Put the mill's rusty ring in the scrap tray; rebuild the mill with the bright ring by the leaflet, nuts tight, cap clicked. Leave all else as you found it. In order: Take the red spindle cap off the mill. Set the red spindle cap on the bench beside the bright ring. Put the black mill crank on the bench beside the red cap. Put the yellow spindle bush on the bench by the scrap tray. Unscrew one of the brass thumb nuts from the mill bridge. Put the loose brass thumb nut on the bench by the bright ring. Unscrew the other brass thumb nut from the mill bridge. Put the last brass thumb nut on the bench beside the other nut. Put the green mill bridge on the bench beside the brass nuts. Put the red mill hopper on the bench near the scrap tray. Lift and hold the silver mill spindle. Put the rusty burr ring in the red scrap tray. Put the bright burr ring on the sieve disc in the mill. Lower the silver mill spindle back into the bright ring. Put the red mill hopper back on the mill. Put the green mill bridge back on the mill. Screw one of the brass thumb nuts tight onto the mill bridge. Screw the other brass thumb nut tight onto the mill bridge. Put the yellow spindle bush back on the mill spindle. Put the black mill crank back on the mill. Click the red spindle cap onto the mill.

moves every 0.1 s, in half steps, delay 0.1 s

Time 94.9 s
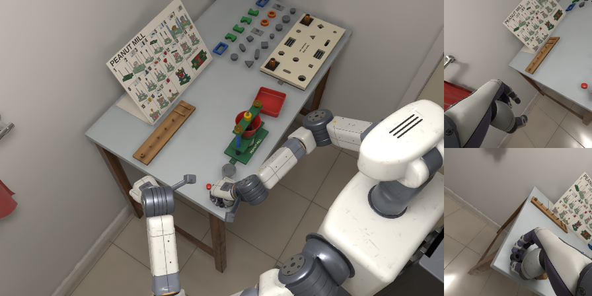C558 R487809393500600500416500555013t515532623i524560625m505560625r490543556l478542551e569762438 L440763380501600500556500417016t515475625i515431626m506457574r490460566l479461559e462754284

L506476608500506502500
L508474606502506500500
L510472606502506500500
L511470604502506500500
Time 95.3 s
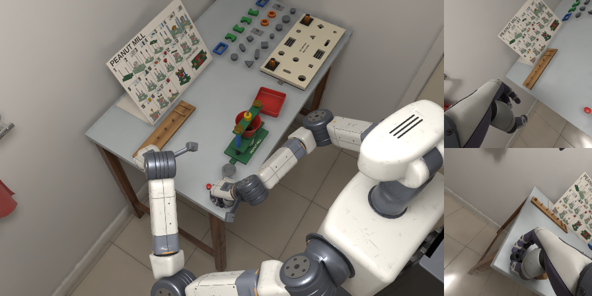C558 R488809393500600500416500555013t515532623i524560625m505560625r490543556l478542551e569762438 L441758402500600500553500415016t515475625i515431626m506457574r490460566l479461559e459753309

L511466604500506500500
L513464603500506500500
L515460603502506500500
L516460601502506502500
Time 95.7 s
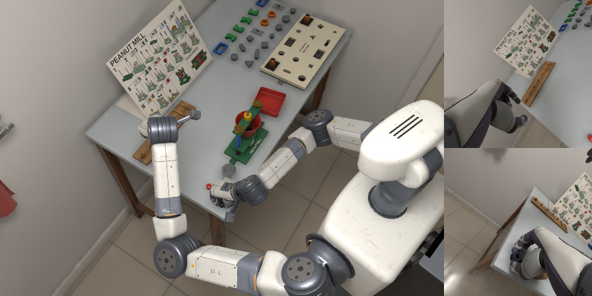C558 R488809393500600500416500555013t515532623i524560625m505560625r490543556l478542551e569762438 L443751424501600499549499413016t515475625i515431626m506457574r490460566l479461559e461747330

L516456599502506502500
L519456594502506500500
L518460579502504500500
L514470562502504500500
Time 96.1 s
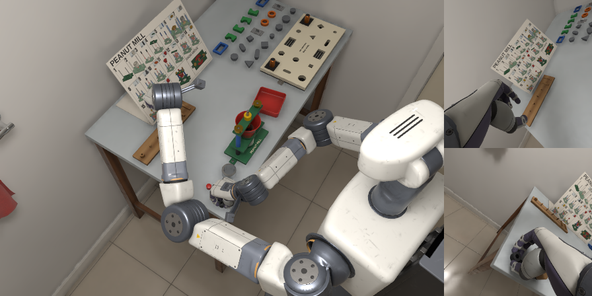C558 R488809393500600500416500555013t515532623i524560625m505560625r490543556l478542551e569762438 L447742444500600500545499411016t515475625i515431626m506457574r490460566l479461559e465736349

L506480538
L504490519
L502494511500500500500
L502494511
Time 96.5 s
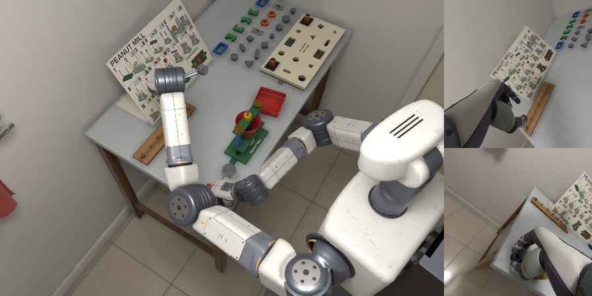C558 R488809393500600500416500555013t515532623i524560625m505560625r490543556l478542551e569762438 L449738451500600500544500410016t515475625i515431626m506457574r490460566l479461559e469729357

hold
hold
L500500500
hold
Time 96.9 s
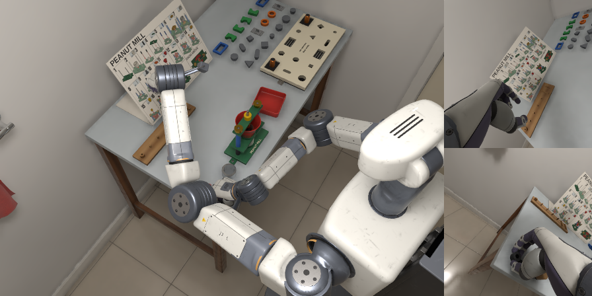C558 R488809393500600500416500555013t515532623i524560625m505560625r490543556l478542551e569762438 L449737453500600500544500410016t515475625i515431626m506457574r490460566l479461559e470728359

hold
R500498500t500505499i499496499m500497499
Rt500501500i500499500m500499500
R500498500t500498500i500502500m500502500
R500494500t500497500i500504500m500504500
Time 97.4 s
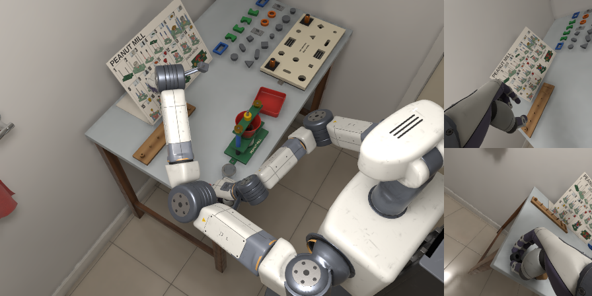C558 R488809393500600500416500555015t514531624i524560626m505560625r490543556l478542551e569762438 L449737453500600500544500410016t515475625i515431626m506457574r490460566l479461559e470728359

R500474502t500492500i500510500m500510500r500499502l500499501
R501450504t500498500i500504500m500504500r500498503l500499504
R505424515t501495500i500507500m500508500r500497504l500499503e494466521
R510406529m501505500r500499506l501499505e499456533
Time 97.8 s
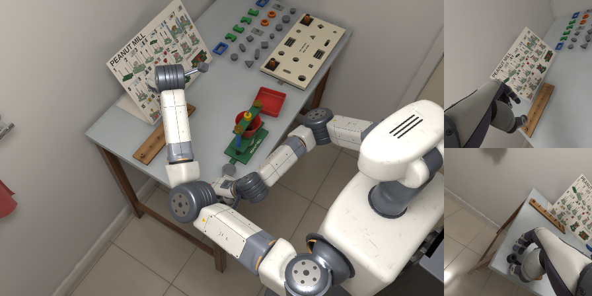C558 R488804393500600500416500555028t514525624i524568626m505567625r490542558l478541552e568761439 L449737453500600500544500410016t515475625i515431626m506457574r490460566l479461559e470728359

R517402546l501499504e511454543
R523408558r500500504l501499504e521456545
R525414567e529456547
R526418571r500500502l500500502e535456546
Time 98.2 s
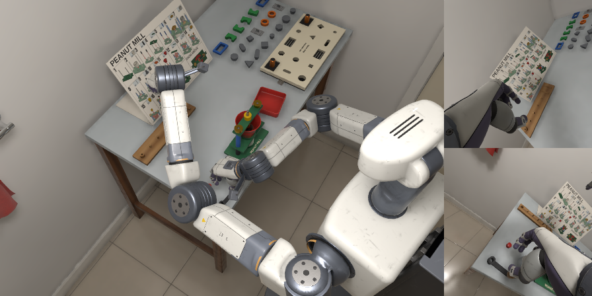C558 R491784402500600500416500555035t515522624i524572626m506572625r490541564l479539558e570752447 L449737452500600500544500410016t515475625i515431626m506457574r490460566l479461559e470728359

R527424575e542458545
R528430579r500500501e548458545
R531434584
R533438589
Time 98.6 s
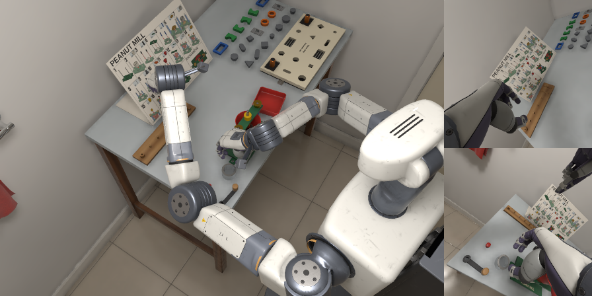C558 R497768417500600500416500555036t515522624i524572626m506572625r490540566l479539560e579743456 L449737452500600500544500410016t515475625i515431626m506457574r490460566l479461559e470728359

R534446591
R536452593
R537464598
R535480597
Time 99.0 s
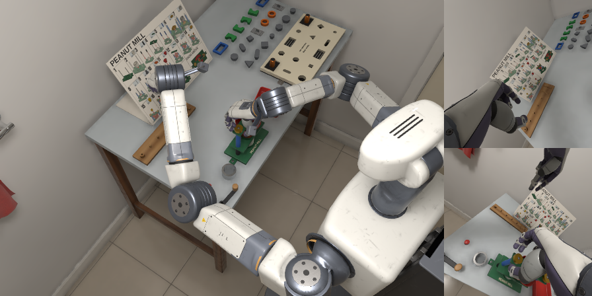C558 R504757436500600500416500555036t515522624i524572626m506572625r490540566l479539560e592736464 L449737452500600500544500410016t515475625i515431626m506457574r490460566l479461559e470728359

R531510584
R525534567e558504506
R516554542
R506560520
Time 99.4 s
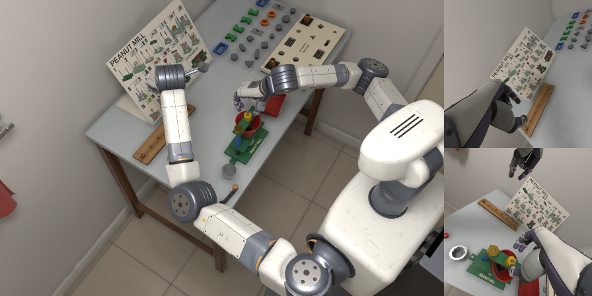C558 R510757454500600500416500555036t515522624i524572626m506572625r490540566l479539560e606735466 L449737453500600500544500410016t515475625i515431626m506457574r490460566l479461559e470728359

R501552504
R500540500
R500522498
R500508500
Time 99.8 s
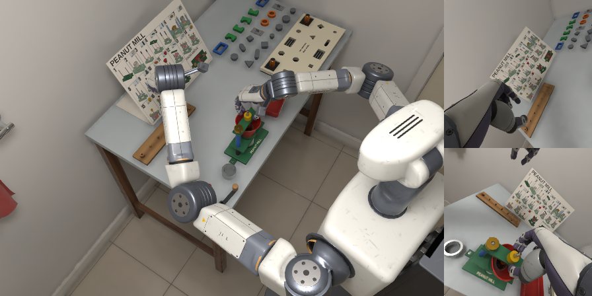C558 R511768456500600500416500555036t515522624i524572626m506572625r490540566l479539560e610739465 L449737452500600500544500410016t515475625i515431626m506457574r490460566l479461559e470728359

hold
Rt500505501i500493500m500494500
Rt500511501i500487500m500488500
Rt500511500m500488500
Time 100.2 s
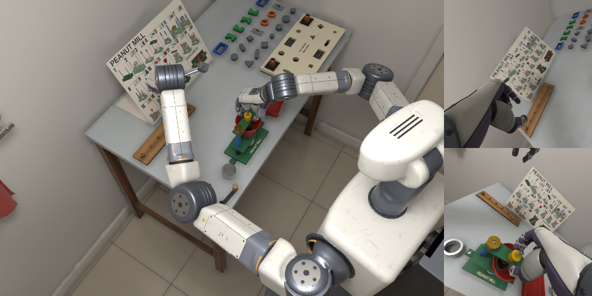C558 R511769456500600500416500555029t515524624i524568626m506569625r490540566l479539560e610740465 L449737452500600500544500410016t515475625i515431626m506457574r490460566l479461559e470728359

Rt500505500i500498500m500494500
Rt500505499i499495499m500498499
Rt501514496i498490497m499495497r500500498l500500498
Rt502522492i498486495m499491495r500500497l501500497
Rr500500497
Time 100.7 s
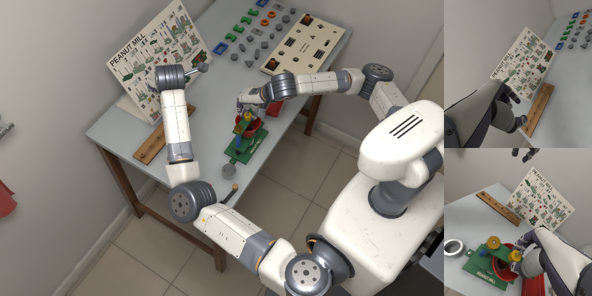C558 R511769456500600500416500555019t515530625i524564626m506562625r490540565l479539559e610740465 L449737453500600500544500410016t515475625i515431626m506457574r490460566l479461559e470728359

Rt502521492i497486495m500490496r500500497l501501497
Rt502522493r500500497
Ri497485496r500500497l500500498
Rr500500497l500500498
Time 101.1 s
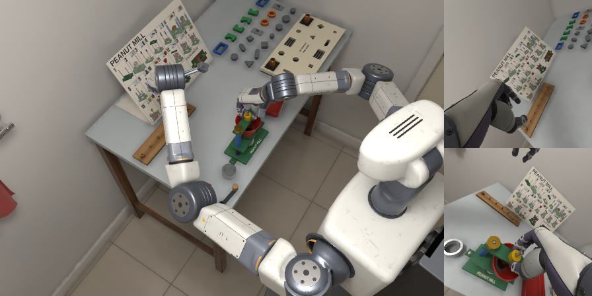C558 R511769456500600500416500555018t515530624i524563626m506561625r490540561l479540555e610740465 L449737453500600500544500410016t515475625i515431626m506457574r490460566l479461559e470728359

hold
Rt503523492r500501497l500501498
hold
hold
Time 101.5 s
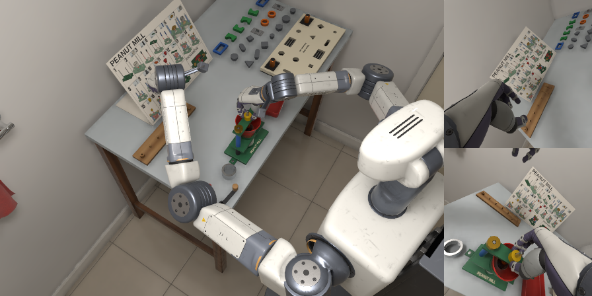C558 R511769457500600500416500555018t515530624i524563626m506561625r490541558l479541553e610740465 L449737453500600500544500410016t515475625i515431626m506457574r490460566l479461559e470728359

Ri497485495r499501499l500501499
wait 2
R502482498r500502499l500500499
R502462498
R500444498t503524492
R500442498i497484495
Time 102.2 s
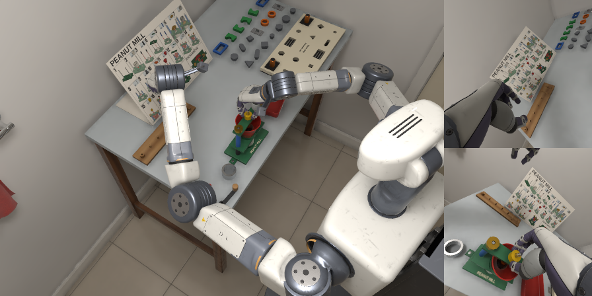C558 R511766456500600500416500555018t515530624i524563626m506561625r490543556l478542551e610738466 L449737453500600500544500410016t515475625i515431626m506457574r490460566l479461559e470728359

R500446500500498500500i497484494
R498450508500492500500
R493464531500484500500
R489484553498474500500
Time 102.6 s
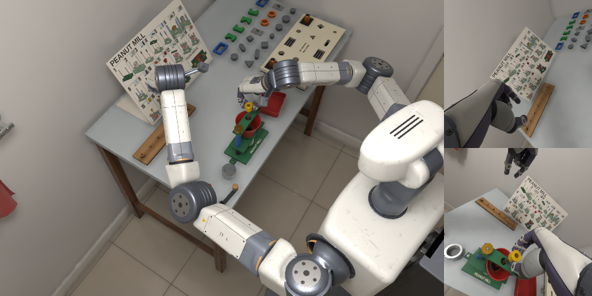C558 R511754457500600500415499553018t515530625i524563626m506561625r490543556l478542551e608734467 L449737452500600500544500410016t515475625i515431626m506457574r490460566l479461559e470728359

R486512567500468500500
R486536569500464500500
R489556563500462500500e513512497
R488566557500462500500e507516495
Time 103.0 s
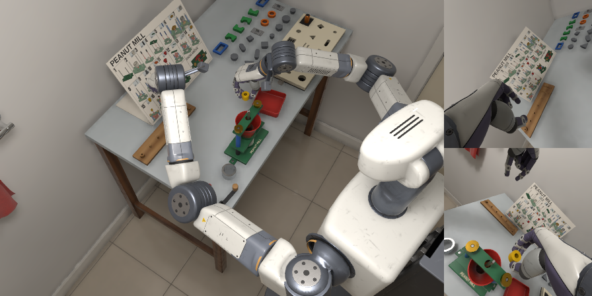C558 R509755469500600500406500534018t515530625i524563626m506561625r490543556l478542551e610733467 L449737452500600500544500410016t515475625i515431626m506457574r490460566l479461559e470728359

R490572547502462500500e499522494
R492578537502462502500e493528492
R493582531500462502500
R494582527500462500500 L500500500
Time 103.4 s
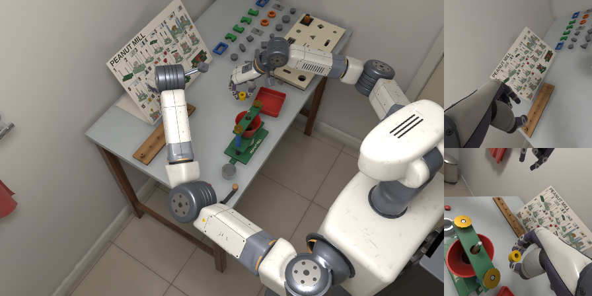C558 R506770479500600500400500506018t514530625i524563626m506561625r490543556l478542551e610737466 L449737452500600500544500410016t515475625i515431626m506457574r490460566l479461559e470728359

R495584522502462500500
R497586516502462500500
R498586510502460500500
R498584508500462500500
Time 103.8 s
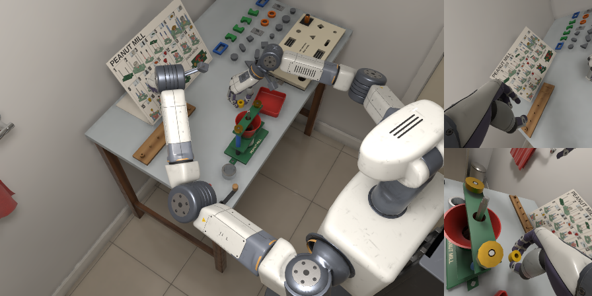C558 R506788484500600500402500480018t514530625i524563626m506561625r490543556l478542551e605744463 L449737452500600500544500410016t515475625i515431626m506457574r490460566l479461559e470728359

R499576504500468500500
R500562502502474500500
R500542500
R500526500
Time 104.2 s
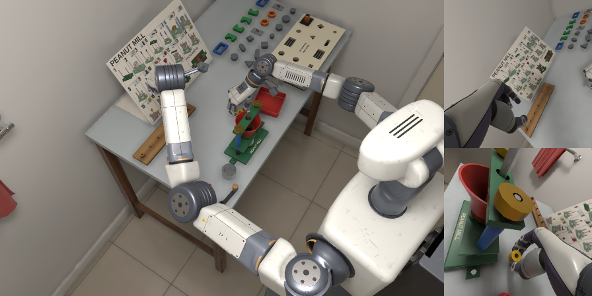C558 R505803485500600499410500457018t514530625i524563626m506561625r490543556l478542551e597749460 L449737453500600500544500410016t515475625i515431626m506457574r490460566l479461559e470728359

R500512500500500500500
hold
hold
Rt503519494i498488496m500493497
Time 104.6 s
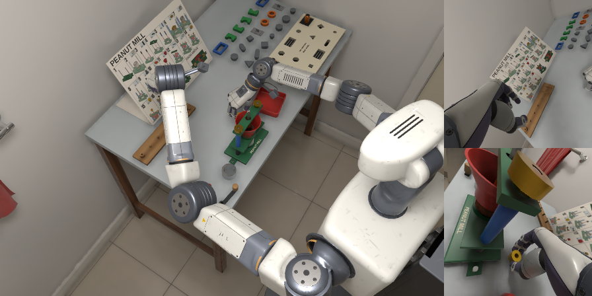C558 R505807485500600500411500455018t514530625i524563626m506561625r490543556l478542551e595750459 L449737452500600500544500410016t515475625i515431626m506457574r490460566l479461559e470728359

Rt501506498i499496499m500498499
R500498500t500499500i500501500m500501500
R500496500t500497500i500503500m500503500
R500478500500502500500t500496500i500505500m500505500
R500460500500506500500t500499500i500502500m500502500r500499502l500499501
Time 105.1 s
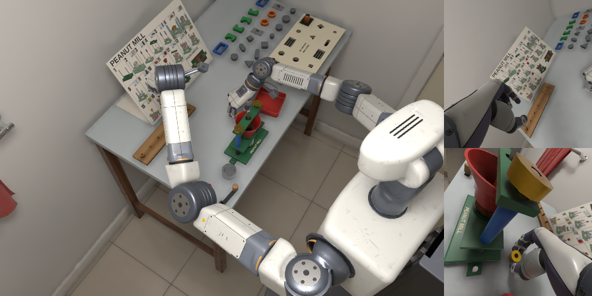C558 R505806485500600500411500455022t514527625i524565626m506563625r490543556l478542551e595750459 L449737452500600500544500410016t515475625i515431626m506457574r490460566l479461559e470728359

R502452502500518500500t500494500i500507499m500508500r500498503l501499504e528480514
R502454500500532500500i500506499m500508500r500499502l500499503
R500452498500538500500m500506500r500498506l501499505
R500452498500540500500t501498500r500499504l500500503
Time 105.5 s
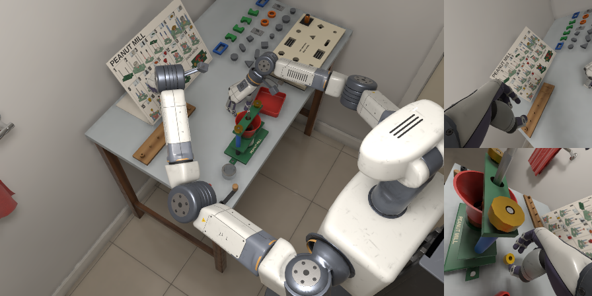C558 R505798485500600500406500467035t514522625i524572625m506571625r490542558l478541554e600747461 L449737452500600500544500410016t515475625i515431626m506457574r490460566l479461559e470728359

R500452498500540500500l500500503
R500454498500540502500r500500502l500500502
R502454498500538500500r500500502
R503454496500538500500r500500502
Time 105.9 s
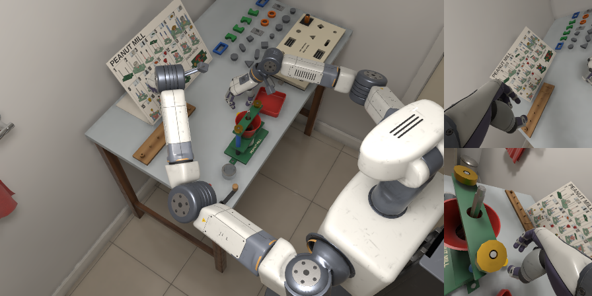C558 R505788484500600500400500495038t515520625i524574625m506573625r490541563l478540557e607744463 L449737452500600500544500410016t515475625i515431626m506457574r490460566l479461559e470728359

R503454496500540500500r500500502l501500501
R503454495498540500500
R505454495498540500500
R505454495500540500500l500499501
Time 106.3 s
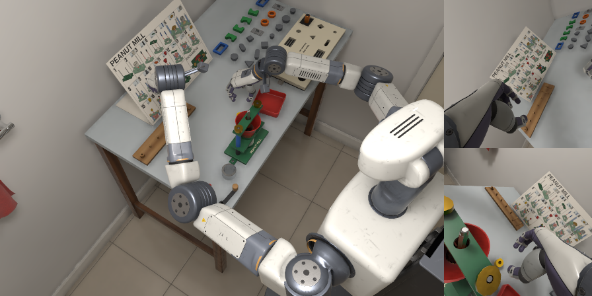C558 R506778484500600500403500523039t515520625i524574625m506573625r490541565l479540559e610741465 L449737452500600500544500410016t515475625i515431626m506457574r490460566l479461559e470728359

R506454493500540500500e501480506
R508454491500538500500
R508456489500538500500
R511458488500540500500
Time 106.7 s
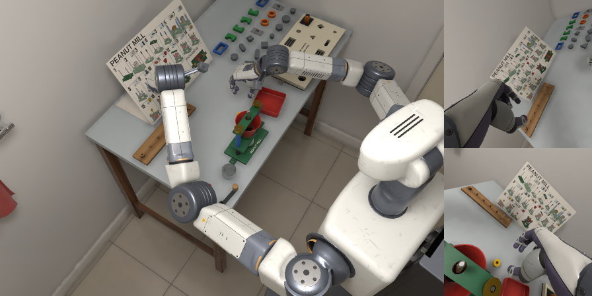C558 R508769482500600500413500549039t515520625i524574625m506573625r490541566l478539560e610737466 L449737452500600500544500410016t515475625i515431626m506457574r490460566l479461559e470728359

R511458486500540500500
R516460483498540500500
R519468477498538500500
R524474474500538500500
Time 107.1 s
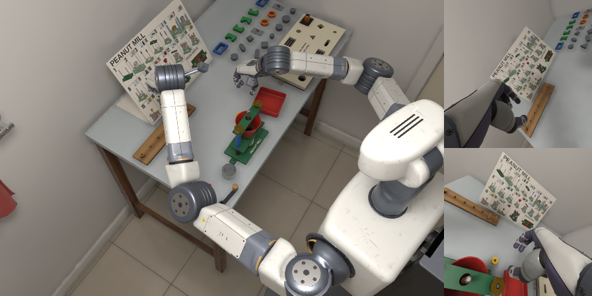C558 R510760479499600500431500572039t515520625i524574625m506573625r490541566l478539560e608735466 L449737452500600500544500410016t515475625i515431626m506457574r490460566l479461559e470728359

R527488471500538498500
R529502467500540498500
R527518469498540498500e488506498
R522528474498538500500
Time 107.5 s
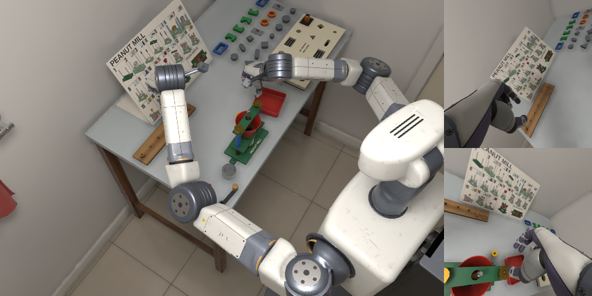C558 R516757474499600500453499588039t515520625i524574625m506573625r490541566l478539560e606735466 L449737452500600500544500410016t515475625i515431626m506457574r490460566l479461559e470728359

R516536483500534500500
R511542488500530500500
R505540495500518498500
R500536498
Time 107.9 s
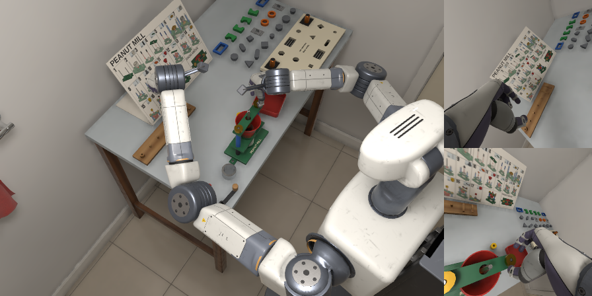C558 R519764469499600500477500597039t515520625i524574625m506573625r490541566l478539560e604738465 L449737452500600500544500410016t515475625i515431626m506457574r490460566l479461559e470728359

R500522500
hold
hold
Rt500507500i500494500m500494500
Rt500513500i500488500m500488500
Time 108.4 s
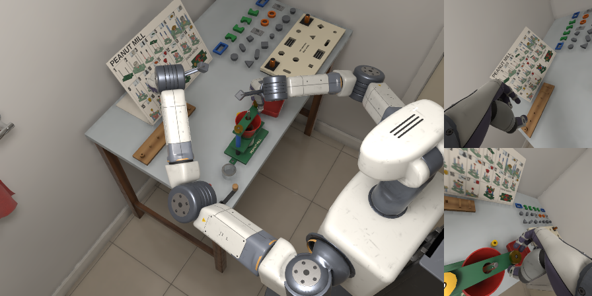C558 R520769469500600500480500598039t515520625i524574625m506573625r490541566l478539560e603740464 L449737452500600500544500410016t515475625i515431626m506457574r490460566l479461559e470728359

Rt500509500i500491500m500492500
Rt500508498i499498499m500498499r500500499l501500499
Rt502519493i498494497m500494496r500500497l501500497
Rt503530488i498488496m499488494
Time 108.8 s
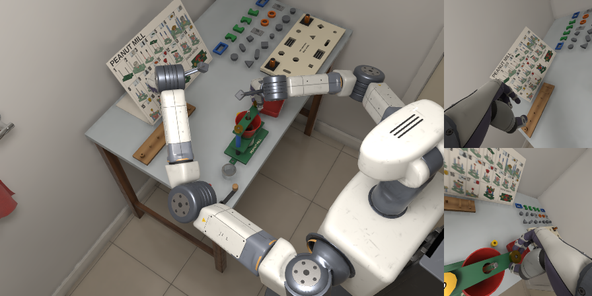C558 R520769469500600500479500598025t515527625i524566625m506566625r490541565l479539559e603740464 L449737452500600500544500410016t515475625i515431626m506457574r490460566l479461559e470728359

Ri498487496m499487494r500500497l501500497
Rt503529488i498485495m499485494r500500497
Rt503529489l501500498
Rr500500497l500500498
Ri498486496m500486495l500500498
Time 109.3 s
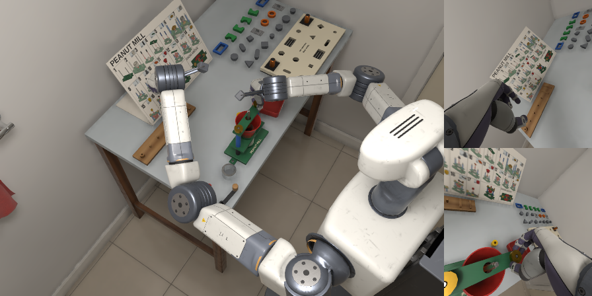C558 R520769469500600500479500598022t515529624i524566625m505565625r490540561l479539555e603741464 L449737452500600500544500410016t515475625i515431626m506457574r490460566l479461559e470728359

hold
R502500502500492500500r500501498l500501498
R502500502500474500500
R500500502500452500500
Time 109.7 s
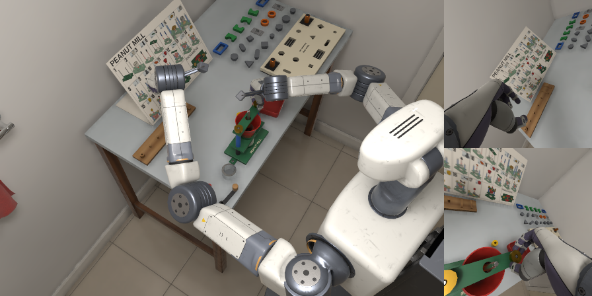C558 R520769469500600500475500597022t515528624i524566625m506565625r490541558l479540553e604740464 L449737452500600500544500410016t515475625i515431626m506457574r490460566l479461559e470728359

R500500500500430500500t502530488m500487494r499501499l500501499
R500500500500416500500e574480507
R500500500498412502500
R500500500498410502500t501530488r500501499l500501499
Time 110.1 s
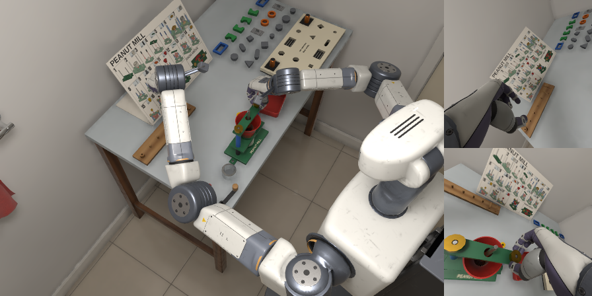C558 R520769469501600500432500573022t516528624i523566625m506564625r490542557l478541551e615738466 L449737452500600500544500410016t515475625i515431626m506457574r490460566l479461559e470728359

R500500500500410502500
R500500500500412500500
R498498500500412500500
R498498500500422502500t500515496i499492498m500493498
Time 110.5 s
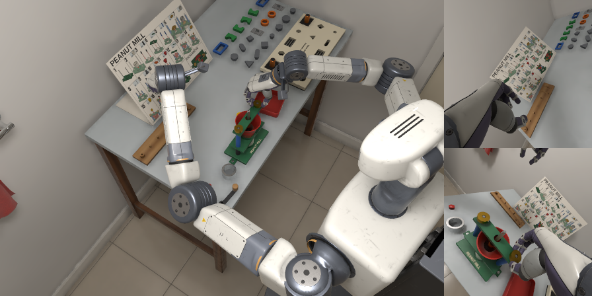C558 R520769469501600500402501519022t516529624i523566625m506565625r490542556l478542551e624735466 L449737452500600500544500410016t515475625i515431626m506457574r490460566l479461559e470728359

R498498498500438502500t500499500i500499500m500499500
R493500496500458502500t500498500i500502500m500502500
R481504494500480500500t500497500i500504500m500504500
R476504497t500494500i500508500m500508500r500499502l500499501
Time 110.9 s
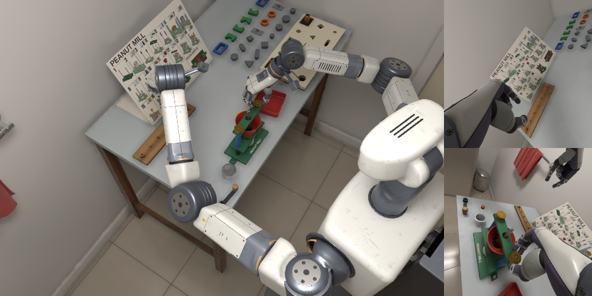C558 R519769469500600500402499480028t516523625i523567625m506566625r490542556l478542551e622735466 L449737453500600500544500410016t515475625i515431626m506457574r490460566l479461559e470728359

R476504505t499497499i500505500r500497503l501497503
R478504510t499502499r500499506l501498505
R476502507t497506499m501501500r500499504
R473500501t497510499r500500503l500500502
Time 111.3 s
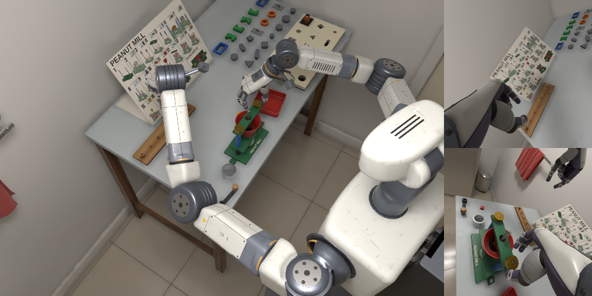C558 R515769470500600500402500479048t517510625i524573625m506573625r490540561l479539555e618736466 L449737452500600500544500410016t515475625i515431626m506457574r490460566l479461559e470728359

R469502491t498514499r500500502l500500502
R472502486t501518499r500500502
R478500477t506520499r500500502
R489500473t511519499r500500502l501500502
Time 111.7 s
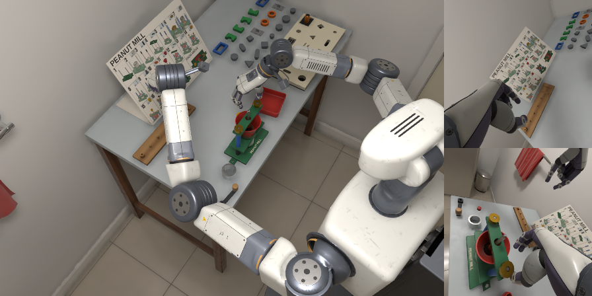C558 R511769470500600500402500479044t505515623i524573625m507573625r490540564l478539557e613736466 L449737453500600500544500410016t515475625i515431626m506457574r490460566l479461559e470728359

R504500472t514513499r500500502
R516502481t512503500e518494502
R524502493t507498501l500500501
R526502503t503494502
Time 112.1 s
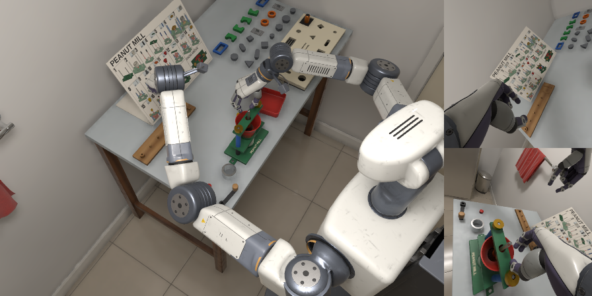C558 R511769465500600500402500479025t519533622i524573625m507573625r490540566l479539559e614736466 L449737452500600500544500410016t515475625i515431626m506457574r490460566l479461559e470728359

R527504510t500490502
R523504515t497486503
R518504520t493483503
R511504527t490481503
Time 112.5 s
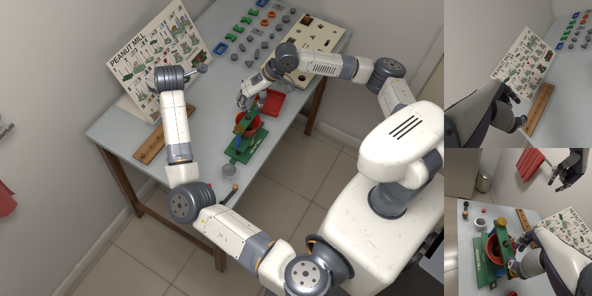C558 R515768465500600500402500479026t526532622i524573625m507573625r490540566l479539559e618735466 L448737452500600500544500410016t515475625i515431626m506457574r490460566l479461559e470728359

R500506529t488484502
R487504524t487491501
R475502511t488499499
R472500498t493503499
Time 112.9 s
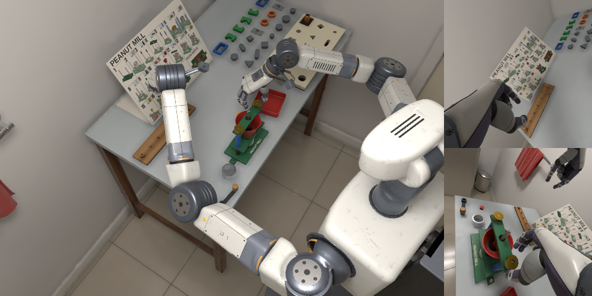C558 R515769470500600500402500480048t514510625i524573625m507573625r490540566l479539559e618735466 L449737453500600500544500410016t515475625i515431626m506457574r490460566l479461559e470728359

R473498490t497507499
R479498485t502510500
R484498480t506513500
R490498478t510515500
